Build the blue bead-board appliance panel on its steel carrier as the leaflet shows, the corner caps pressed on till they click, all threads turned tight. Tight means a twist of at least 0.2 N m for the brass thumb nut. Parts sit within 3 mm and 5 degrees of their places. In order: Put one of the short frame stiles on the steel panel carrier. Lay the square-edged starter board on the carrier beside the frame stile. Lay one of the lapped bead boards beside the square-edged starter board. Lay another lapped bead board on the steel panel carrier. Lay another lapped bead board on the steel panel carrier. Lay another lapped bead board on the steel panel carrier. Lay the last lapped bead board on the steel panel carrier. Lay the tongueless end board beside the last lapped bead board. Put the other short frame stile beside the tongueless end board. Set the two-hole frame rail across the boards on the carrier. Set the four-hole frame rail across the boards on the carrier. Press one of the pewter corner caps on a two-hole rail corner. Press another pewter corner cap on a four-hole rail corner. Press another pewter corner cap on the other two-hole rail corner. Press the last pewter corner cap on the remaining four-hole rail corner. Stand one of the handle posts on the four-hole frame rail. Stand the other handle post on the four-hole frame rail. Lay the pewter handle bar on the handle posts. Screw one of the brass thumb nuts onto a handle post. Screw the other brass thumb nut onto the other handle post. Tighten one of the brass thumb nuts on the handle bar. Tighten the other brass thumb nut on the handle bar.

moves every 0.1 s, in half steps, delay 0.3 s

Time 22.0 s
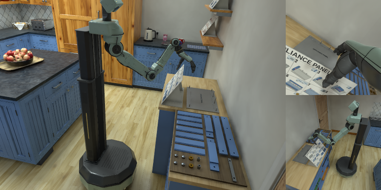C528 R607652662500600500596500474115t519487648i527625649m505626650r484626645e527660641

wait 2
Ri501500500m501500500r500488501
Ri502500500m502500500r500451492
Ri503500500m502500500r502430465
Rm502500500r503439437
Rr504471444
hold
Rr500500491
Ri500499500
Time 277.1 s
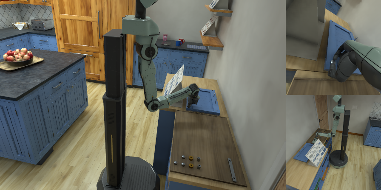C528 R618715610494600503553500585008t523537628i524574631m508554576r487551567e531681554

R503468406500508502500t500496500i499506500m500498509r500497508
R503480398498516502500m500499509r500498508
R505490394498524500500m500500506r500499506
R503496396498530500500r500500504
R503500398498534502500r500500503
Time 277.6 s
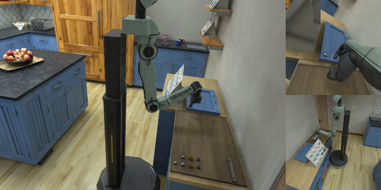C528 R618705592495600504557500582017t523530628i523581630m508552584r487549574e530681551

R504502402498536502500m500500501
R505502408498536500500
R504502412498536500500
R502500415498536500500
R498500417498536500500
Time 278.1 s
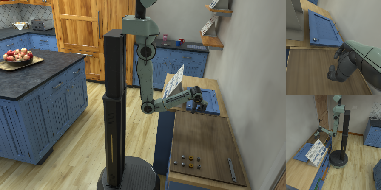C528 R619704564496600506579500561017t523530628i523581630m508552589r487548580e524682548

R497502419498538500500
R493502422498538500500
R489502423496536501500
R486502425498536500500
R484500426498536500500
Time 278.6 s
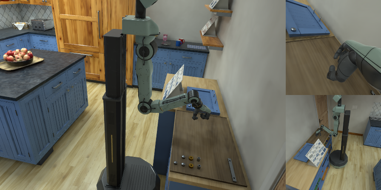C528 R619704542498600507595500530017t523530628i523581630m508552589r487548580e519682547

R480502426498536500500
R474502427498536500500
R470500428498538500500
R466500431498538500500
R464502431498536500500
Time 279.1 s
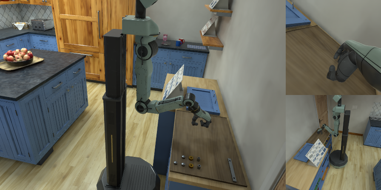C528 R614704521500600508600500497017t523530628i523581630m508552589r487548580e515683548

R460502432498536500500
R454502433498536502500
R450502431498536502500
R446502430498538500500
R442500429498538500500
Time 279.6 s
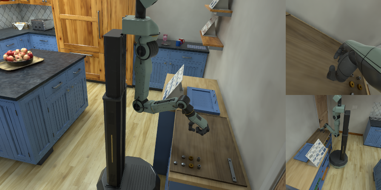C528 R604704502503600507593500463017t523530628i523581630m508552589r487548580e510682551

R437500427498536502500
R433502424498534502500
R432502420498532502500
R430502418498526502500
R430502418498518502500
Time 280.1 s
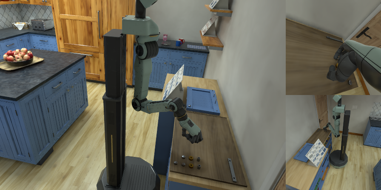C528 R589704483505600506575500434017t523530628i523581630m508552589r487548580e508682555

R434502422498510502500
R440500429
R450500441
R463500458
R480500477
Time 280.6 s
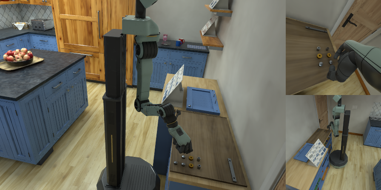C528 R568704459506600505562500422017t523530628i523581630m508552589r487548580e513683550

R495500493
hold
R500500502500500500500
R500500500
R500504500
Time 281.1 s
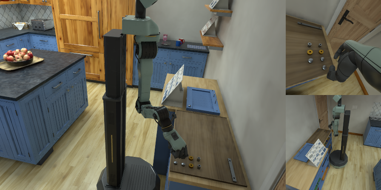C528 R563704453505600504562500422017t523530628i523581630m508552589r487548580e514683546

R503522504
R505540505
R507552505
R505558505
R501556504
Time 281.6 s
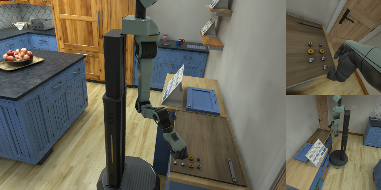C528 R564708454505600505562500422017t523530628i523581630m508552589r487548580e514683548

R500548500
R500536500
R500526502
R500514502
R500504500
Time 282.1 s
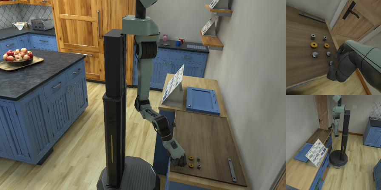C528 R564722454505600505562500422017t523530628i523581630m508552589r487548580e513682552

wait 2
Rt499502500i500498500
Rt500505500i501495500
hold
Ri501495500
Ri500495500
Rt499501500i500495500
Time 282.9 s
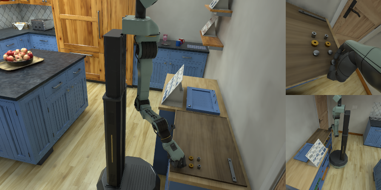C528 R564724454506600504562500422013t522533628i523578630m508552589r487548580e512682553

Rt499502500i500495500
Rt500499500i500499500
Rt501503498i501497498m500500499r500501498
Rt501508497i501493496m500500496r500500496
Rt501511495i502490494
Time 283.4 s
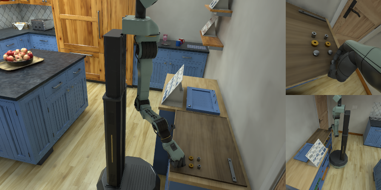C528 R564724454506600504562500422008t522536629i524573631m508552589r487548580e512682553

Rt501510496i502491495m500500496r500500496
Rt501511496i502489495m500500496r500500497
Rm500500496r500500497
Rm500500496r500501497
R500496500m500500496r500501497
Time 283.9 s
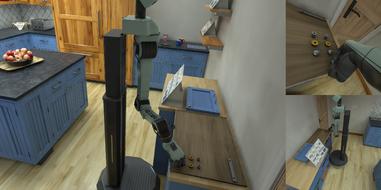C528 R564724454505600504562500422006t523537628i524572630m508552585r487548575e512682553

R503476504
R510452511m500500497r500501497
R528448534500498500500
R544458560500492500500m500501498r500501498
R555474574500480500500r500501498
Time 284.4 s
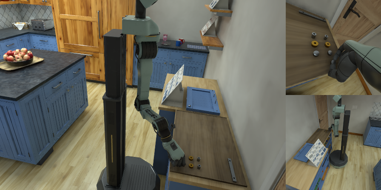C528 R565722455505600505562500422006t523537628i524572630m508552579r487549571e512682553

R557488576500468500500
R554496570502464500500
R551500565502464500500
R549500561502462498500
R544500560502462498500
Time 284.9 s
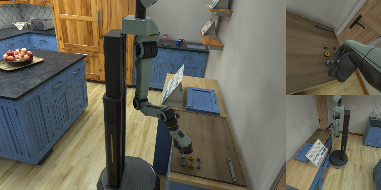C528 R578712472504600504575500434006t523537628i524572630m508553576r487551567e509682557

R542500558502462500500
R542502556502462500500
R543502554502464498500
R543500554504464497500
R544500556502462500500
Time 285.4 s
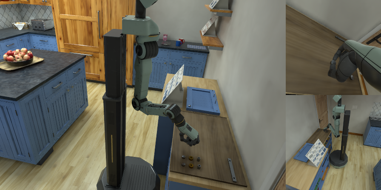C528 R591712489502600505593500464006t523537628i524572630m508553576r487551567e508682555

R544500556502464500500
R546500557502464498500
R547500561502462498500
R552500566502462500500
R556500572502466500500
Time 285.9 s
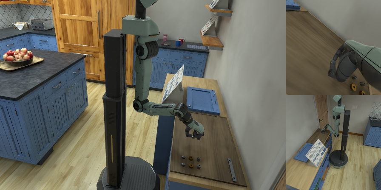C528 R603712504500600506600501498006t523537628i524572630m508553576r487551567e512683550

R562500579502472500500
R564500583502480498500
R565500585
R565500585
R565498587
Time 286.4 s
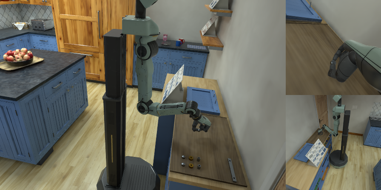C528 R616712522497600506596501526006t523537628i524572630m508553576r487551567e519682546

R565500587
R567500586
R567500584
R567500584
R565498585
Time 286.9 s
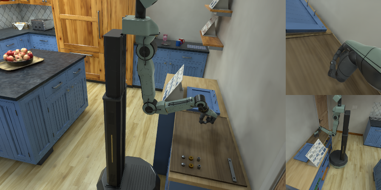C528 R634712545497600506595501530006t523537628i524572630m508553576r487551567e528681545

R565498587
R567500586
R567500584
R565500585
R562498581502500498500
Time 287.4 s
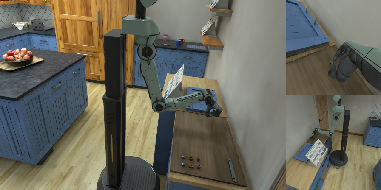C528 R652712569497600506595501530006t523537628i524572630m508553576r487551567e544678549

R559498573
R549498561
R536500545
R520504523
R505508505
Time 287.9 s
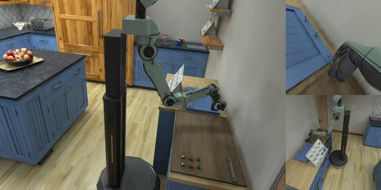C528 R669712592497600506595501531006t523537628i524572630m508553576r487551567e561671558

R500506498
R500504498
hold
hold
hold
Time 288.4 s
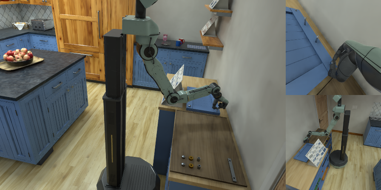C528 R674713598498600507595500530006t523537628i524572630m508553576r487551567e565668560

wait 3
R502500500
R502504500
R502508500
R500510500
R500510500
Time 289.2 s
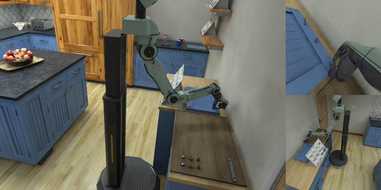C528 R674714598498600507595500530006t523537628i524572630m508553576r487551567e565668560

R500510500
R500510500
R500512500
R500516500
R502516500
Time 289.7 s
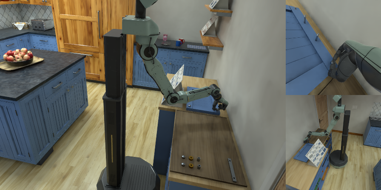C528 R675716598498600507595500530007t523537628i524572630m508553576r487551567e565668560

R500512500
R500516500
hold
R502516500
R502514500
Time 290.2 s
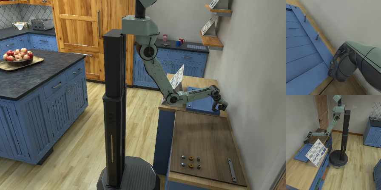C528 R674718598499600507595499530007t523537628i524572630m508553576r487551567e565668560

R502508500
R502504500
R502502500
hold
hold
R502500500t501506497i501494497
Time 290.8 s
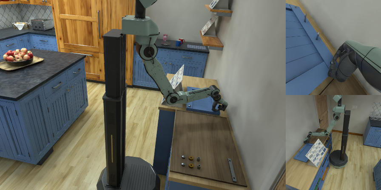C528 R674718598498600507595499530007t523537628i524572630m508553576r487551567e565668560

R502498500t500501500i500499500
Rt500499500i500501500
R500492498
R497470494t500499500i500501500
R489450486t500498500i500502500
R471444460t500495500i499507500m500499505r500498505
R453450437t500494501i499508500m500500507r500499506
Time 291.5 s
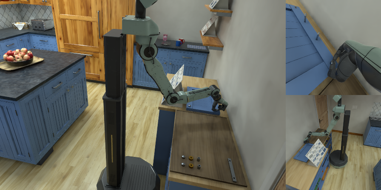C528 R674716598498600507595500530008t523536629i524573630m508553576r487551567e565668560

R442466420500506502500t499497500m500500507r500500508
R437484413500512502500m500500507r500499507
R436496409500518502500i500501500m500500506r500499506
R434500410498520502500m500500505
R434502410498522502500
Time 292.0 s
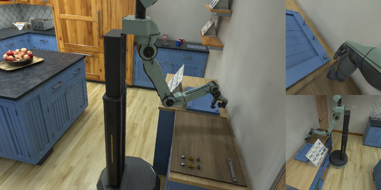C528 R665704585499600507596499528018t523530629i523580630m508553583r487550573e557673555

R434502410498526502500r500500501
R434502410498528502500
R434500410498528502500
R432502410500528502500
R435502411500530502500
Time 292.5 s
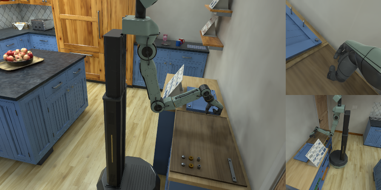C528 R647704560501600507600499508017t522531629i523581631m508553589r487549579e538680548

R434502410498530502500
R434502410498530502500
R434502410498532502500
R434500410498532502500
R434500410498530502500
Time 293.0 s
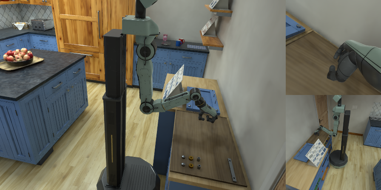C528 R629704535502600508598499481017t522531629i523581631m508553589r487549580e520682547

R432502410498528502500
R432502410498528500500
R434502410496526501500
R434502410496524503500
R434500410498522502500
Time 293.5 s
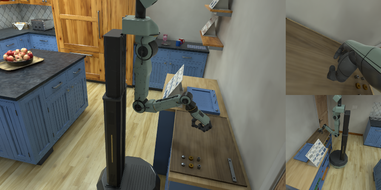C528 R611704511504600507589500454017t522531629i523581631m508553589r487549580e509682551

R434500410498518502500
R434502410498514502500
R437502413
R442500418
R452500433498502502500
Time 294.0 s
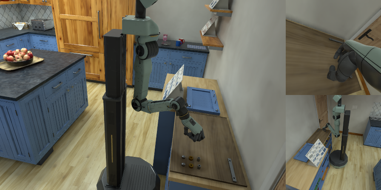C528 R593704486505600506577500436017t522531629i523581631m508553589r487549580e508682554

R466500451
R481500473
hold
hold
hold
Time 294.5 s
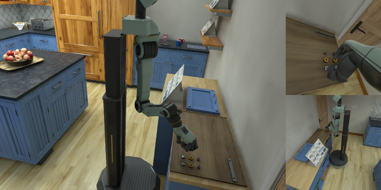C528 R578704467505600506575500434017t522531629i523581631m508553589r487549580e513683549

R501522504
R503544506
R505554507
R505558505
R501556504
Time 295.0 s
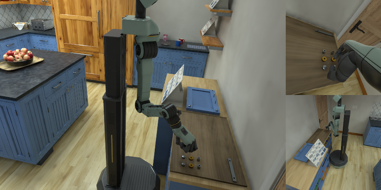C528 R578706466504600505575500433017t522531629i523581631m508553589r487549580e513683549

R498548502
R500536500
R500526500
R500514500
hold
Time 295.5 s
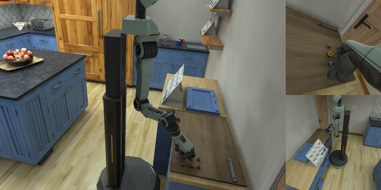C528 R578722467504600505575500434017t522531629i523581631m508553589r487549580e510682555

hold
Rt500502500i500498500
Rt500505500i500495500
hold
Rt500504500i501495500
Ri501495500
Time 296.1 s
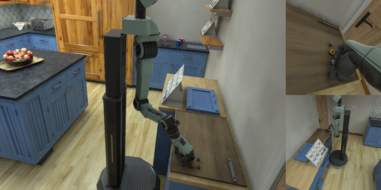C528 R578724467504600505575500433016t522531629i523580631m508553589r487549580e510682555

Ri501495500
Rt500502500i500495500
Rt500500499i500498499
Rt501505497i501495497m500500497r500500497
Rt501509495i502491494m500500496
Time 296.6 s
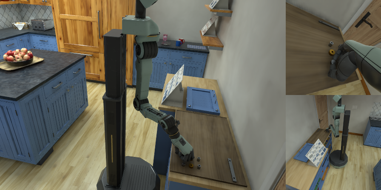C528 R579724467505600505575500433008t522536629i524573631m508553589r487549580e510682555

Rt502510496i502491495r500500496
Rt501511496i502489495m500500496r500500497
Rm500500496r500500497
Rm500500496r500500497
Rm500500496r500500497
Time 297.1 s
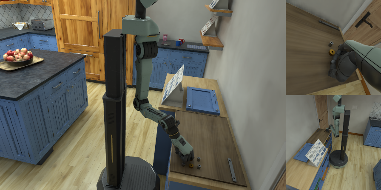C528 R579724467504600505575500433006t523537628i524572630m508553586r487549576e510682555

R500498502m500500496r500501497
R503478506
R511454514i502488494m500500497r500501497
R528442534
R541444554m500501498r500501497
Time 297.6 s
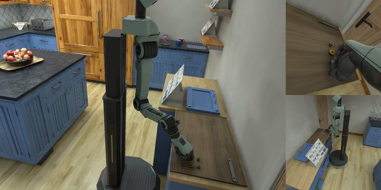C528 R579723467504600505575500433006t523538628i524572631m508553579r487549571e510682555

R552450568500496500500
R557454574500490500500
R557458576502488500500
R559460575502486500500
R559460577502484500500
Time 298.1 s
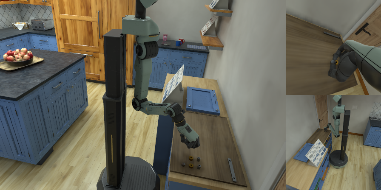C528 R589709480504600504576500435006t523538628i524572631m508554576r487551568e508682555

R559460577502484500500
R559460577502484498500
R559460577502482498500
R559460577502480500500
R561460577502480500500
